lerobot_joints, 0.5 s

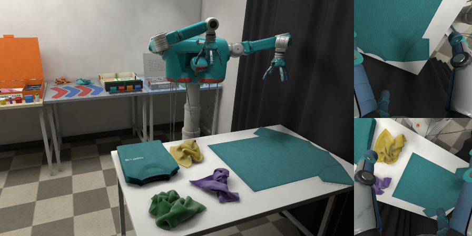R joints 99 17 -52 89 99 -110 5, 353 37 1330, 0 0 -100, 0 100 0, 126, tips 0 -73 123, 96 0 109, 0 72 123, -96 0 109. L joints 17 103 -8 117 106 -92 120, 325 465 1239, 0 0 -100, 0 -100 0, 126, tips 0 73 123, 96 0 109, 0 -73 123, -96 0 109. Torso joints 642. Base. Camera 1864 -230 1615, -92 6 -39, 5 100 3
{"right_j1.pos": 99.4, "right_j2.pos": 17.1, "right_j3.pos": -52.3, "right_j4.pos": 88.5, "right_j5.pos": 99.0, "right_j6.pos": -110.2, "right_j7.pos": 4.7, "right_grip.pos": 100, "right_thumb_x.pos": 0.0, "right_thumb_y.pos": -72.7, "right_thumb_z.pos": 123.1, "right_index_x.pos": 95.8, "right_index_y.pos": 0.0, "right_index_z.pos": 108.6, "right_middle_x.pos": 0.0, "right_middle_y.pos": 72.4, "right_middle_z.pos": 123.3, "right_ring_x.pos": -95.8, "right_ring_y.pos": 0.0, "right_ring_z.pos": 108.6, "left_j1.pos": 17.2, "left_j2.pos": 103.1, "left_j3.pos": -8.0, "left_j4.pos": 117.4, "left_j5.pos": 105.9, "left_j6.pos": -91.7, "left_j7.pos": 120.0, "left_grip.pos": 100, "left_thumb_x.pos": 0.0, "left_thumb_y.pos": 72.8, "left_thumb_z.pos": 123.1, "left_index_x.pos": 95.9, "left_index_y.pos": 0.0, "left_index_z.pos": 108.5, "left_middle_x.pos": 0.0, "left_middle_y.pos": -72.8, "left_middle_z.pos": 123.1, "left_ring_x.pos": -95.9, "left_ring_y.pos": 0.0, "left_ring_z.pos": 108.6, "t1.pos": 641.8, "forward.pos": 0.0, "left.pos": 0.0, "turn_left.pos": 0.0}

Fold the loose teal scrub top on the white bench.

{"right_j1.pos": 99.0, "right_j2.pos": 16.2, "right_j3.pos": -50.5, "right_j4.pos": 88.1, "right_j5.pos": 98.1, "right_j6.pos": -112.0, "right_j7.pos": 5.0, "right_grip.pos": 100, "right_thumb_x.pos": 0.0, "right_thumb_y.pos": -72.5, "right_thumb_z.pos": 123.2, "right_index_x.pos": 97.2, "right_index_y.pos": 0.0, "right_index_z.pos": 107.4, "right_middle_x.pos": 0.0, "right_middle_y.pos": 72.3, "right_middle_z.pos": 123.3, "right_ring_x.pos": -97.2, "right_ring_y.pos": 0.0, "right_ring_z.pos": 107.4, "left_j1.pos": 18.6, "left_j2.pos": 104.2, "left_j3.pos": -9.4, "left_j4.pos": 117.2, "left_j5.pos": 106.8, "left_j6.pos": -91.1, "left_j7.pos": 119.5, "left_grip.pos": 100, "left_thumb_x.pos": 0.0, "left_thumb_y.pos": 72.7, "left_thumb_z.pos": 123.1, "left_index_x.pos": 96.0, "left_index_y.pos": 0.0, "left_index_z.pos": 108.5, "left_middle_x.pos": 0.0, "left_middle_y.pos": -72.8, "left_middle_z.pos": 123.1, "left_ring_x.pos": -96.0, "left_ring_y.pos": 0.0, "left_ring_z.pos": 108.5, "t1.pos": 611.9, "forward.pos": 0.0, "left.pos": 0.0, "turn_left.pos": 0.0}
